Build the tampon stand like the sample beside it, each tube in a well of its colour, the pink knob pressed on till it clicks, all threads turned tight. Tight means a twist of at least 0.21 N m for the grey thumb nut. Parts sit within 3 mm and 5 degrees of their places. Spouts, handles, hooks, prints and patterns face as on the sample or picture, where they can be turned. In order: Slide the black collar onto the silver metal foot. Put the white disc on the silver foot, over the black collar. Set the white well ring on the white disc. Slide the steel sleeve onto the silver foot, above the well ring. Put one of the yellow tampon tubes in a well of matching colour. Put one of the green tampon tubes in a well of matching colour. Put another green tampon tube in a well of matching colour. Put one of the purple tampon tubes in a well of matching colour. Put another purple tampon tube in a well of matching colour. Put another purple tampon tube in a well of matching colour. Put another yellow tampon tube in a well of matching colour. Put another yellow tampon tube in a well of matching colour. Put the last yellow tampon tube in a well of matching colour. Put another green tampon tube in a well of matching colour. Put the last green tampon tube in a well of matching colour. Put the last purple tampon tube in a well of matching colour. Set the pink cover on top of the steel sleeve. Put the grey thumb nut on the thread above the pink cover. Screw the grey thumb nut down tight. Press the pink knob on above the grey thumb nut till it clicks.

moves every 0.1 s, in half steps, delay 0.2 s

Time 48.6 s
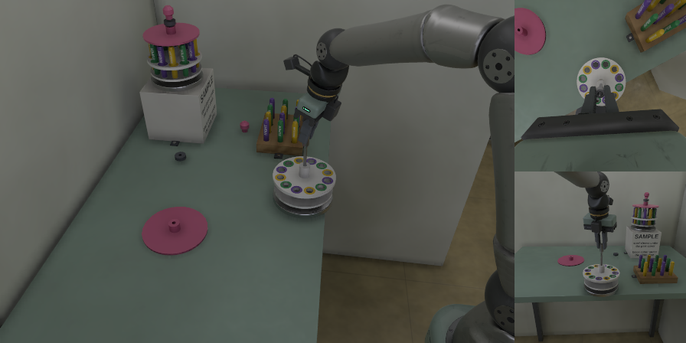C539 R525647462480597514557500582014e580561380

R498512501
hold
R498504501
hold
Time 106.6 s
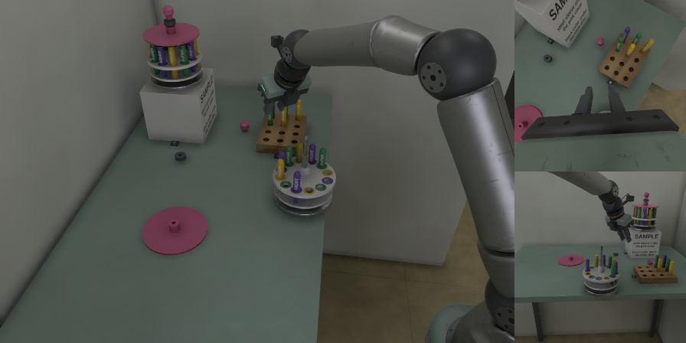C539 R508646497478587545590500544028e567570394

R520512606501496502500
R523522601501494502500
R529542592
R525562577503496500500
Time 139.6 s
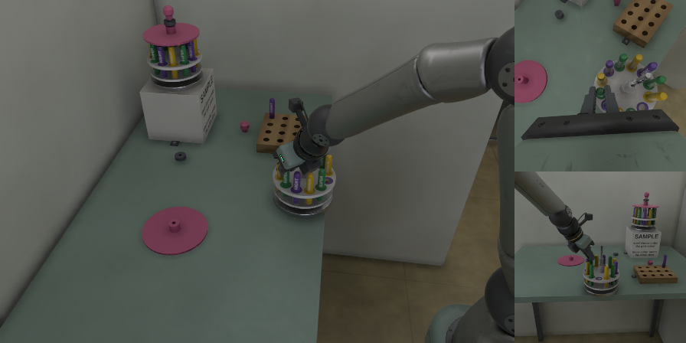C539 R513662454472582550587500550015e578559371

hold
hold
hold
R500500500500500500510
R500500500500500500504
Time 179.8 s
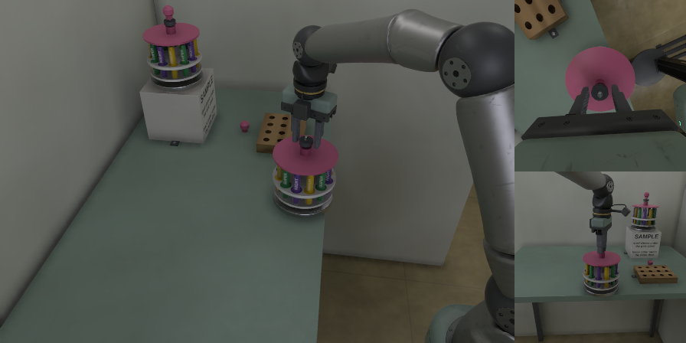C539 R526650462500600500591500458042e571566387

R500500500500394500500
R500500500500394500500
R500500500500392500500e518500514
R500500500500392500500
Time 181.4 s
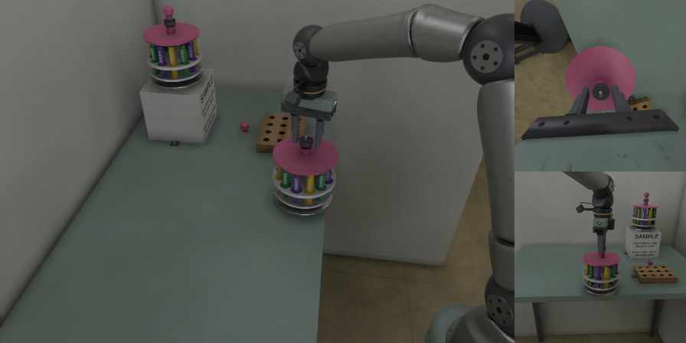C539 R526650461500600500406500534042e582566396

hold
R500500500500498500500
R500500500500500500483
hold
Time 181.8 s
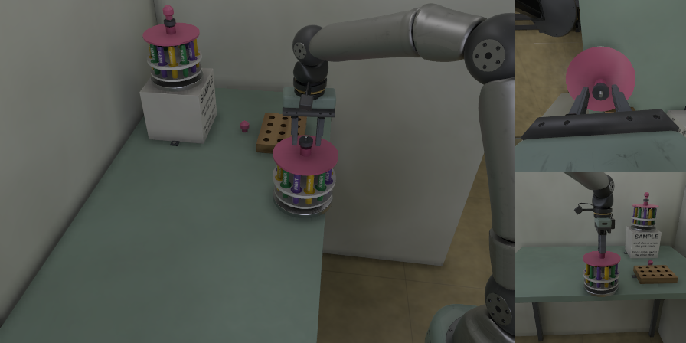C539 R526650462500600500401500510042e583566397

hold
hold
R503500500500504500500
R503500500500528500492
R503500500500556500500
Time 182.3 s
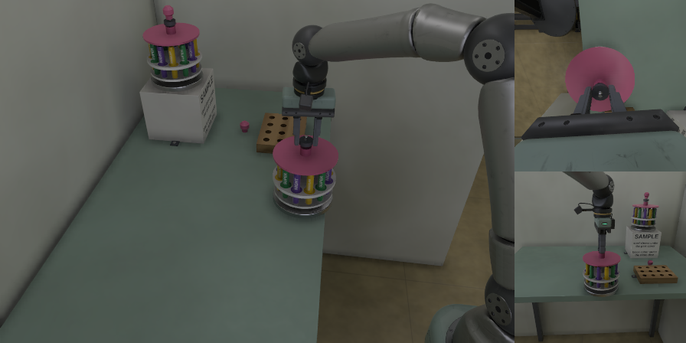C539 R525650461500600500400500510031e583567397

R503500500500582500500
R503500500500598500500e492498493
R503500500500606500500
R503500500500610500500
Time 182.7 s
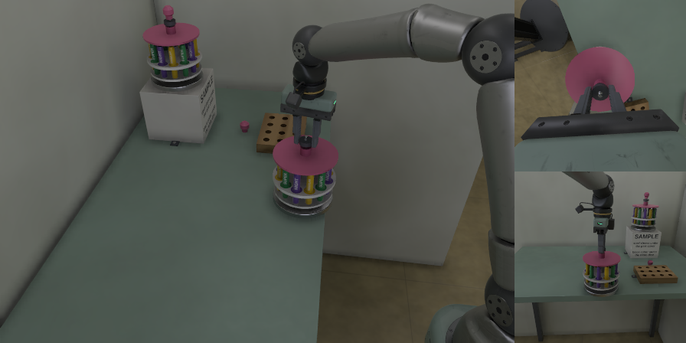C539 R525650461500600500411500546031e582566395

R503500500502610499500
R503500500502608499500
R503500500500608500500
R503500500500608500500
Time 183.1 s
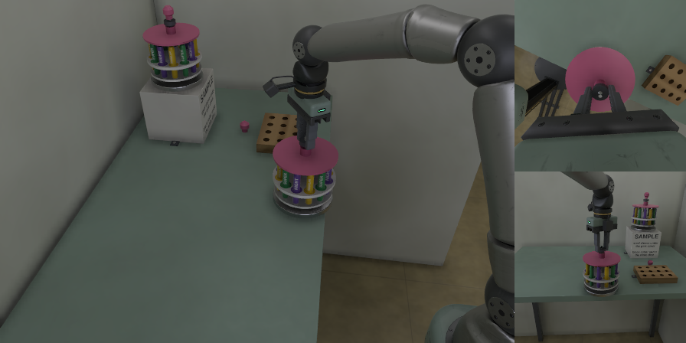C539 R525650462500600500472500596031e579566393

R503500500500610500500
R503500500499610498500
R502500499499608498500
R502500499500608500500
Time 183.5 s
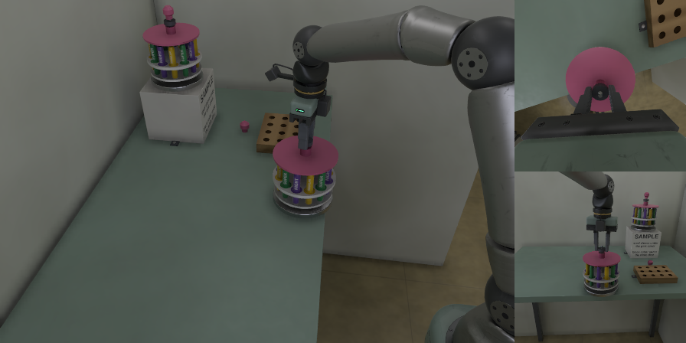C539 R525650462499600500551500586031e576566391

R502500499500608500500
R502500499500608500500
R502500499500608500500e493502495
R502500499500610500500
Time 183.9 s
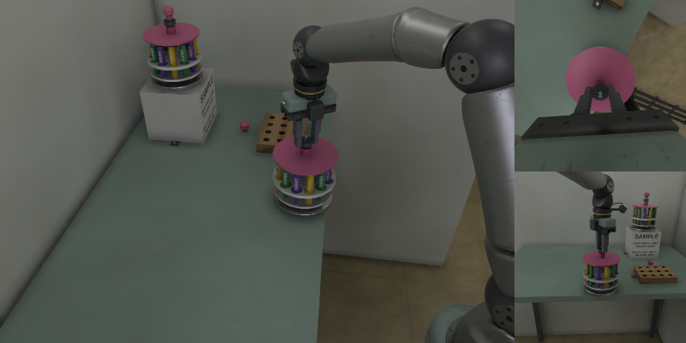C539 R525650462500600500597500522030e573566389

R502500499500608500500
R502500499500608500500
R502500499500608500500
R502500499500608500500
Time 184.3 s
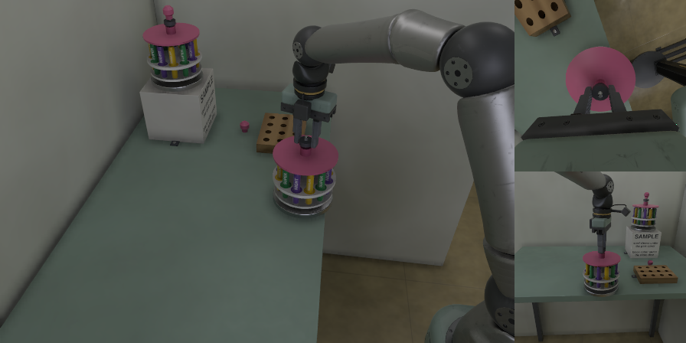C539 R525650462500600500583500444030e571566387

R502500499500608500500
R502500499500608500500
R500500500500608500500
R500500500500604500500
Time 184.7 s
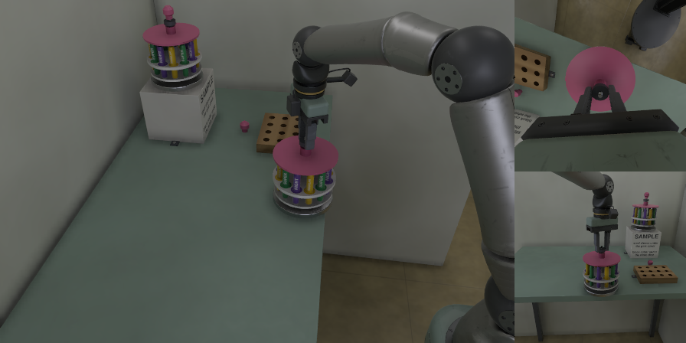C539 R525650462500600500516500401030e568566385

R500500500500588500500
R500500500500568500500
R500500500500538500500
R500500500500514500500
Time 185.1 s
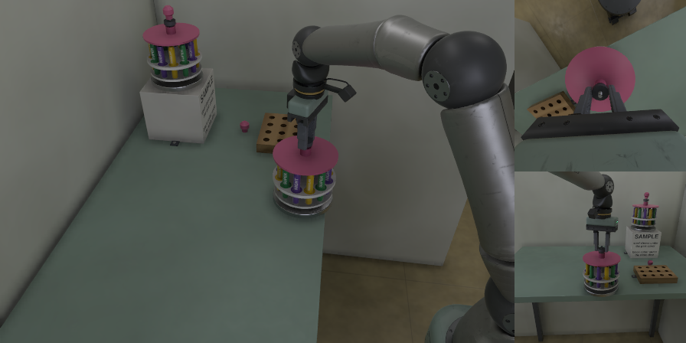C539 R525650462500600500444500417030e564567383

hold
hold
R501500502500472500512
R501500502500442500500
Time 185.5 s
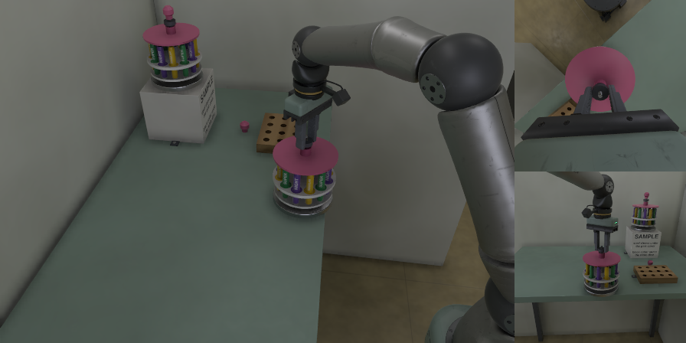C539 R525650462500600500430500429030e563568383

R500500500500418500500
R499500498500400500500
R500500500500394500500
R500500500498394501500
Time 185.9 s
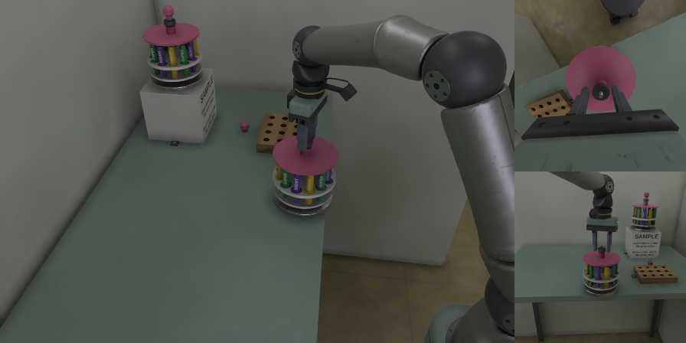C539 R526650462500600500462500408042e565567384

R500500500500394500500e523494513
R500500500500392500500
R502500499500392500500
R500500500500394500500
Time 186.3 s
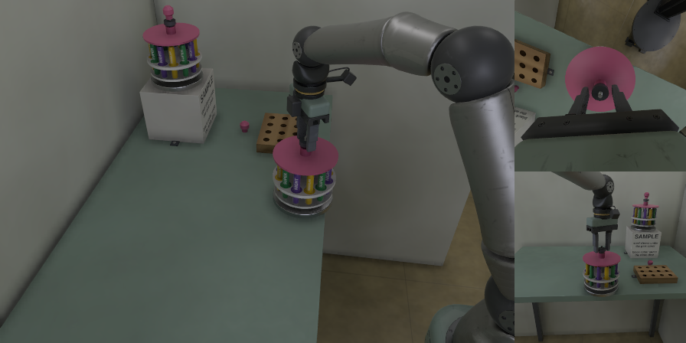C539 R525650462500600500541500409042e569566386

R500500500500394500500
R500500500500392500500
R499500498500392500500
R500500500500394500500
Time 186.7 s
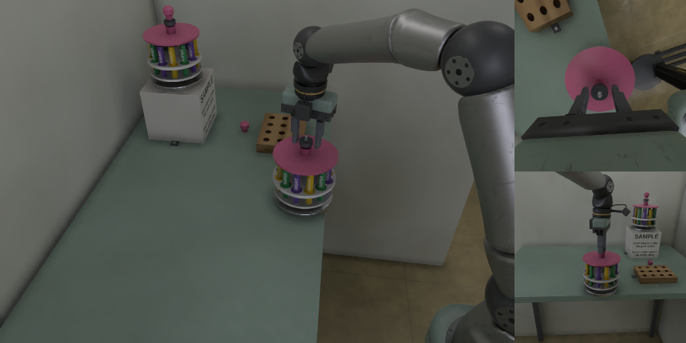C539 R526650462500600500594500467042e572566388

R500500500500394500500
R500500500500392500500
R500500500499392498500
R500500500499394498500
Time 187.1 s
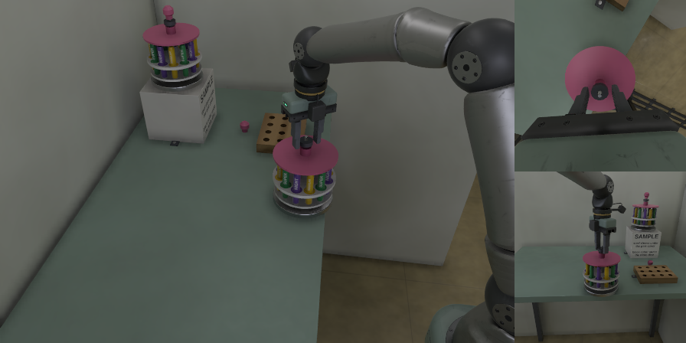C539 R526650461500600500589500546042e575565390

R500500500500394500500
R500500500500392500500
R500500500500392500500
R500500500500394500500
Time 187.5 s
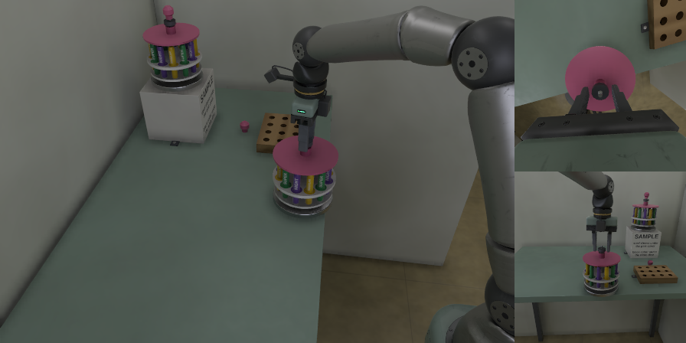C539 R526650461500600500527500596042e577566392

R500500500500394500500e518502514
R501500502500394500500
R501500502500394500500
R499500498500396500500
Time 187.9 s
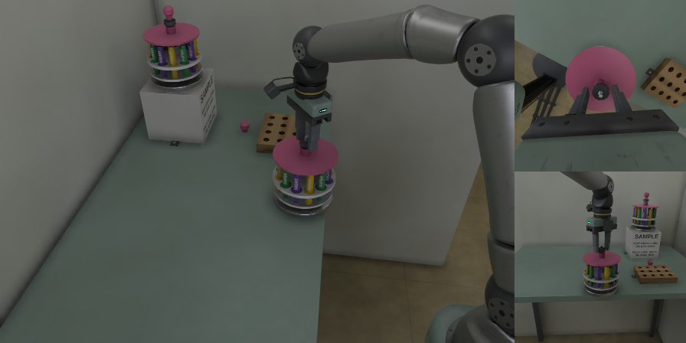C539 R525650461500600500448500586042e580566394

R500500500500410500500
R500500500500432500500
R500500500500462500500
hold
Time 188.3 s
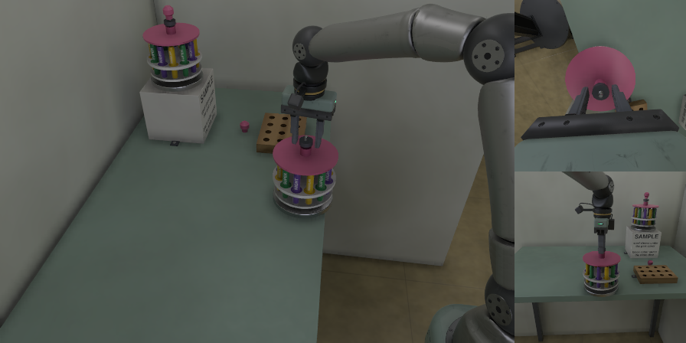C539 R526650462500600500404500527042e583566396

R500500500500498500500
R499500498500500500483
hold
R500500500
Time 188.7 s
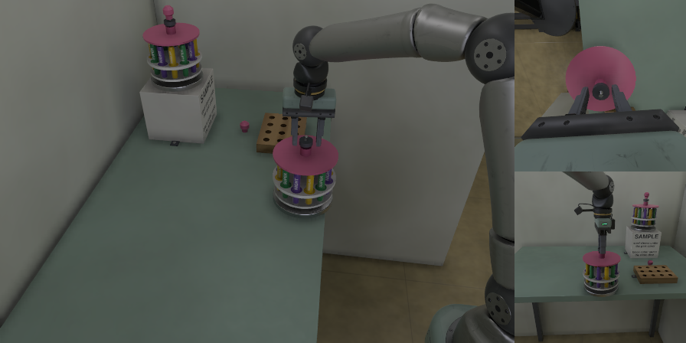C539 R526650462500600500400500510042e584567397

hold
R503500500500504500500
R503500500500528500494
R501500502500556500500
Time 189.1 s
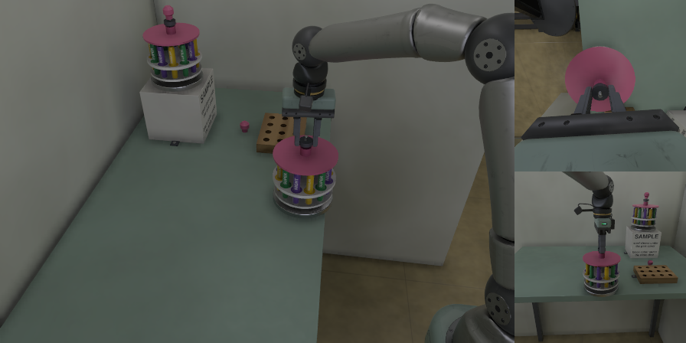C539 R525650461500600500401500510030e584567397

R501500502500580500500
R503500500500598500500
R503500500500608500500
R503500500500610500500
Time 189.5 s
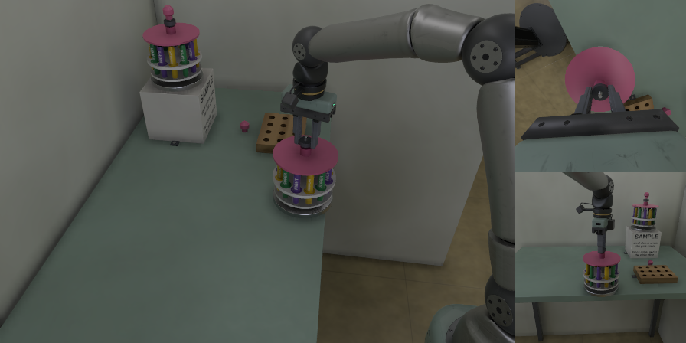C539 R525650461500600500416500554029e582566396

R503500500500608500500
R503500500500608500500
R503500500500608500500
R503500500500610500500
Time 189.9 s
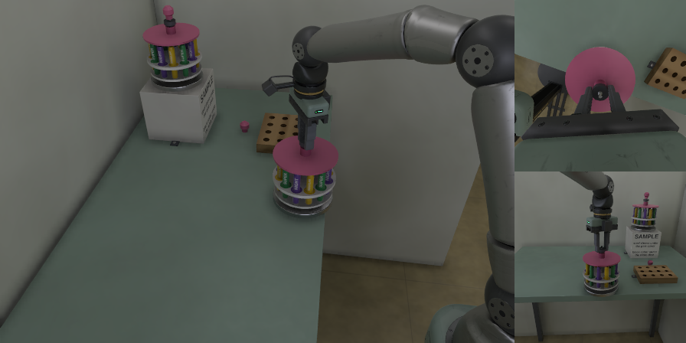C539 R525650462500600500481500598029e579566393

R503500500500610500500
R503500500500608500500
R504500499500608500500e494500492
R503500498500610500500
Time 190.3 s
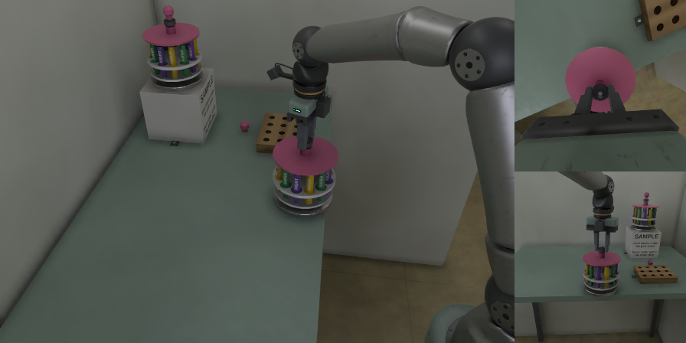C539 R525650462500600500559500581029e576566391

R502500499500610500500
R502500499500608500500
R502500499500608500500
R502500499499608498500
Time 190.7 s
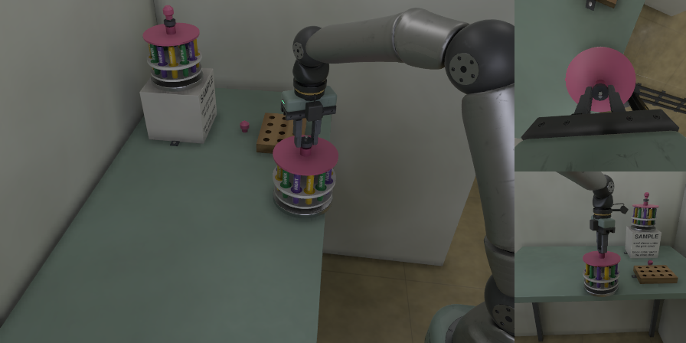C539 R525650462499600500599500512029e574566389

R502500499499608498500
R502500499500608500500
R502500499500608500500
R502500499500608500500
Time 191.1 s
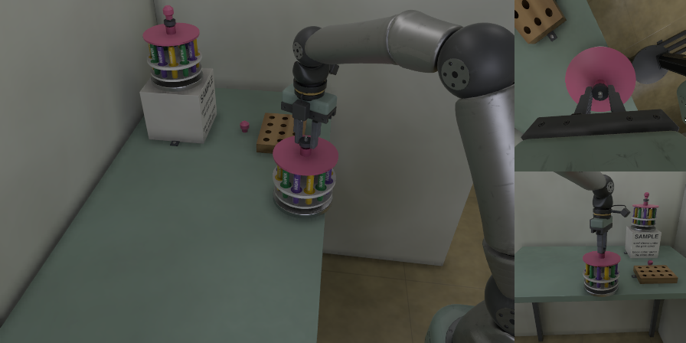C539 R525650462500600500577500436029e571566387

R502500499500608500500
R500500500500608500500e489502496
R500500500500608500500
R500500500500604500500
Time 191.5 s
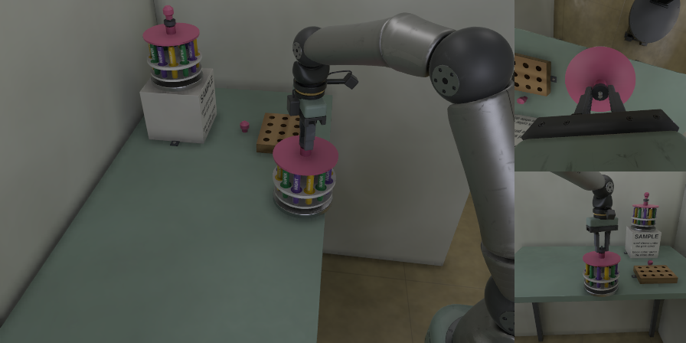C539 R526650462500600500506500400029e567567385

R500500500500588500500
R500500500500568500500
R500500500500540500500
hold
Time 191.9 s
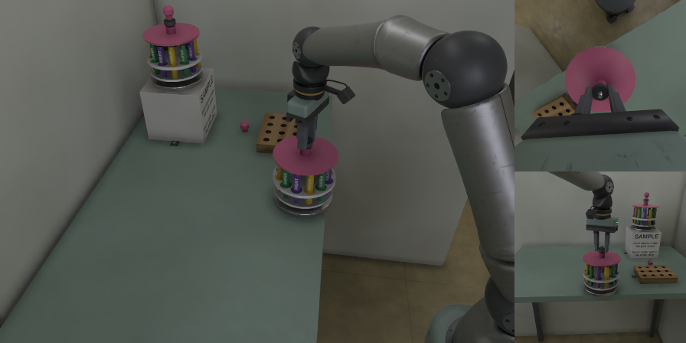C539 R525650461500600500439500421029e565567384

hold
R501500502500472500513
R501500502500442500500
R500500500500418500500
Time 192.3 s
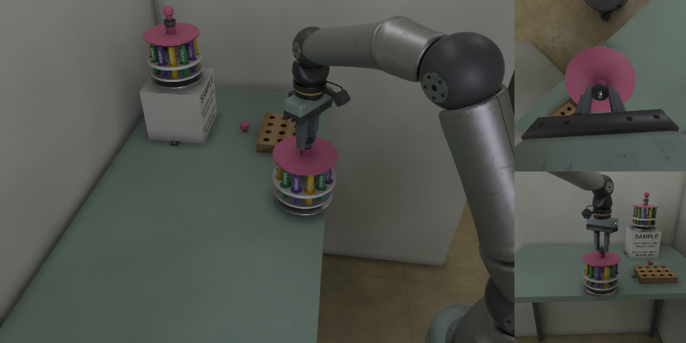C539 R525650461500600500432500427029e564567383

R499500498500402500500
R500500500500394500500
R500500500500392500500
R500500500500394500500
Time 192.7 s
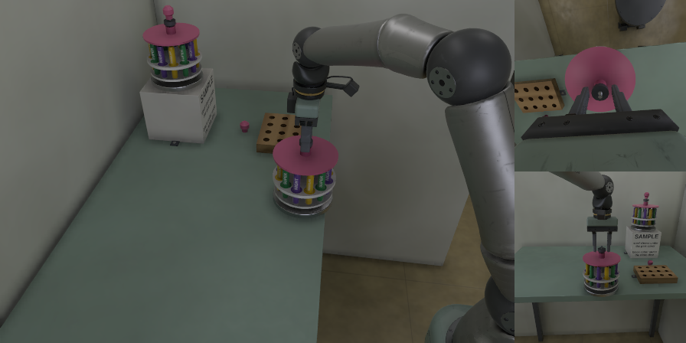C539 R525650462500600500491500400042e566567384

R500500500500394500500
R500500500500392500500
R500500500500392500500
R500500500499394498500
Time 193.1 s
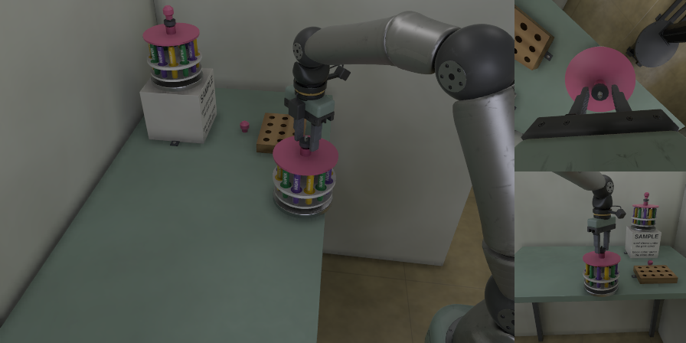C539 R526650462500600500566501425042e569566386

R500500500499394498500
R500500500500392500500
R500500500500392500500
R500500500500394500500e518500514
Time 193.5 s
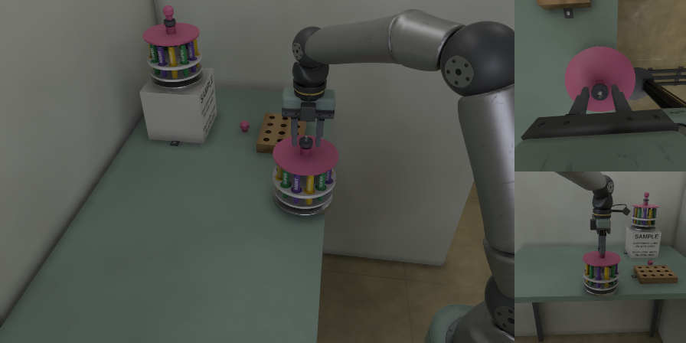C539 R526650462500600500600500497042e572566388

R500500500500394500500
R503500500500394500500
R499500498500392500500
R500500500500392500500
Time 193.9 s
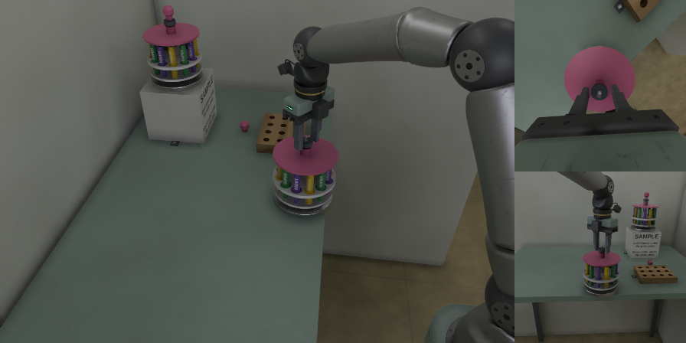C539 R526650462500600500571500571042e576566391

R500500500500394500500
R500500500500394500500
R500500500500392500500
R500500500500392500500
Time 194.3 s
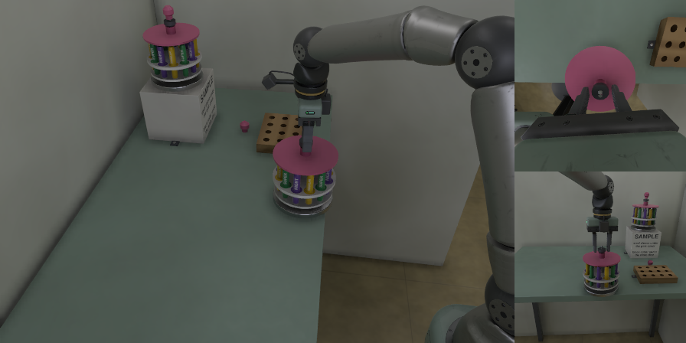C539 R526650461500600500497500600042e578566392

R500500500500392500500
R500500500500394500500
R500500500500398500500
R500500500500410500500
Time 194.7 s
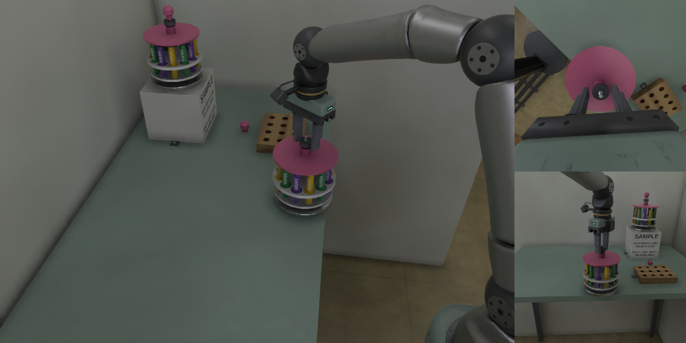C539 R526650462500600500425500566042e581566394

R500500500500432500500
R500500500500462500500e510502510
hold
hold
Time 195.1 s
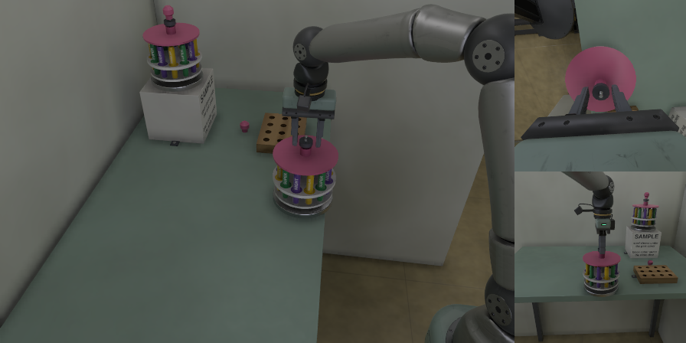C539 R526650461500600500401500512042e583567396

R499500498500500500483
hold
hold
hold
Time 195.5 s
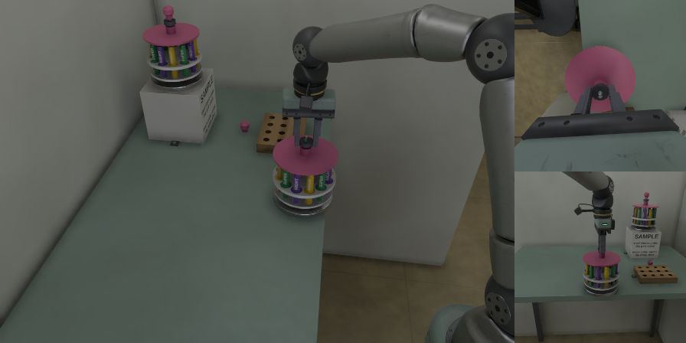C539 R525650462500600500400500510030e584567397

R503500500500506500493
R503500500500528500504
R503500500500554500500
R502500499500582500500
R502500499500600500500
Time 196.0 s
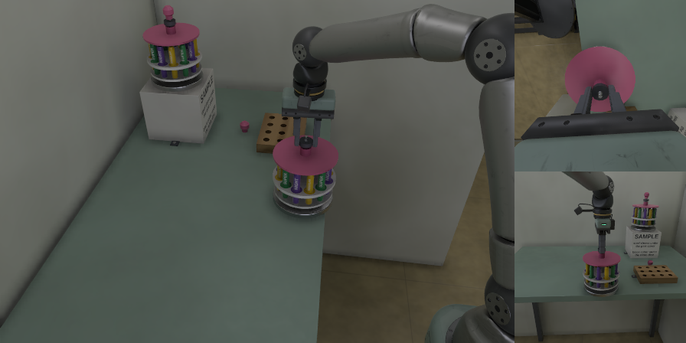C539 R525650462500600500402500518030e584567397

R503500500500606500500
R503500500500608500500
R503500500500610500500
R503500500499610498500
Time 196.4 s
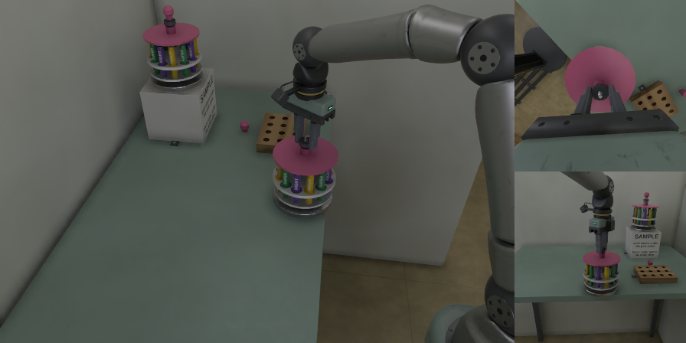C539 R525650462500600500436500577030e581566395

R503500500499608498500
R502500499500608500500
R502500499500610500500
R502500499499610498500
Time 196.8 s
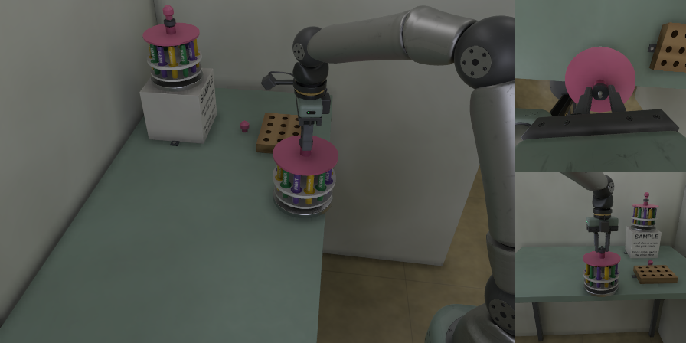C539 R525650462500600500512500599030e578566392

R502500499499608498500
R502500499500608500500
R502500499500608500500
R502500499500610500500
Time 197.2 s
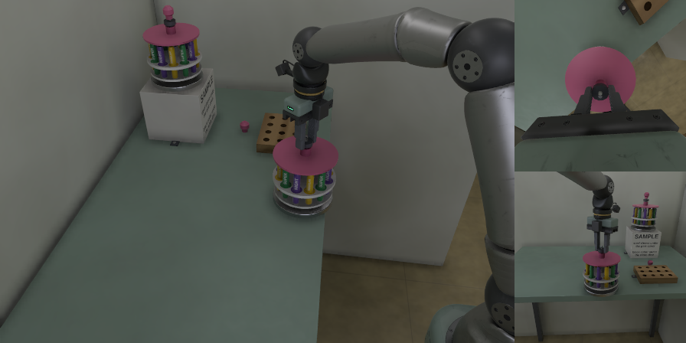C539 R525650462500600500581500559030e575566390

R502500499500610500500e492500496
R502500499500608500500
R502500499500608500500
R502500499500608500500
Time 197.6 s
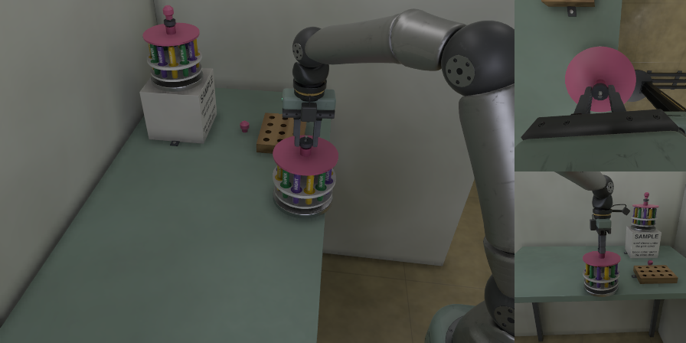C539 R525650462500600500598500482030e572566388

R502500499500608500500
R502500499500610500500
R502500499500610500500
R502500499500608500500
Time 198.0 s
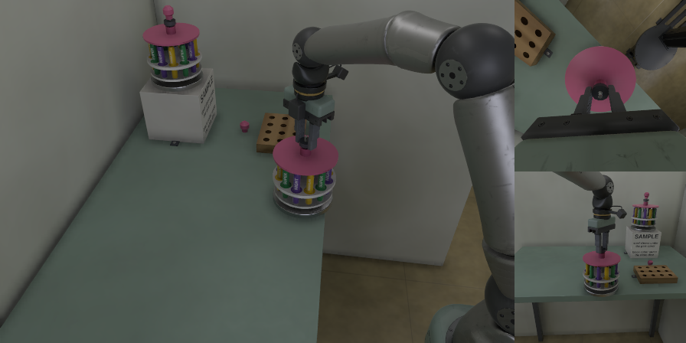C539 R525650462500600500554500416030e569566387

R502500499500608500500
R502500499500606500500
R502500499500590500500
R502500499500570500500
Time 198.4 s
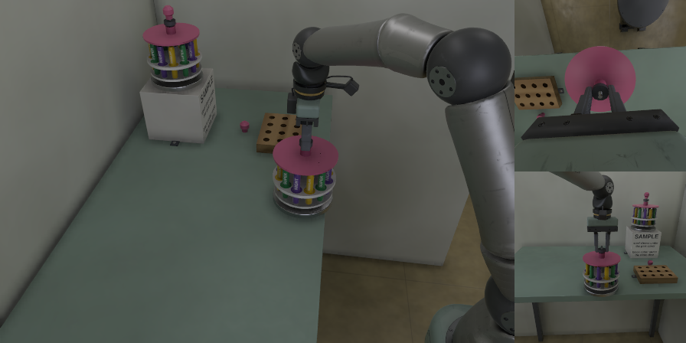C539 R525650462500600500476500403030e566567384

R502500499500540500500
hold
hold
R502500499499474498512
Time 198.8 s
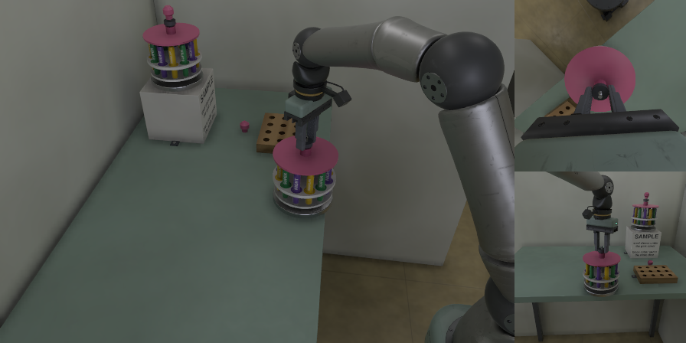C539 R525650462500600501431500427030e563567383

R502500499499444498500
R500500500500420500500
R500500500500404500500
R501500502500396500500
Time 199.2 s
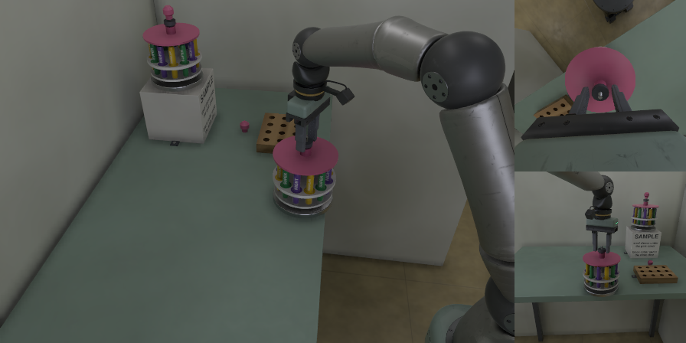C539 R526650461500600500447500415042e564567383

R498500501500394500500
R500500500500394500500
R500500500500394500500e521498514
R500500500500394500500
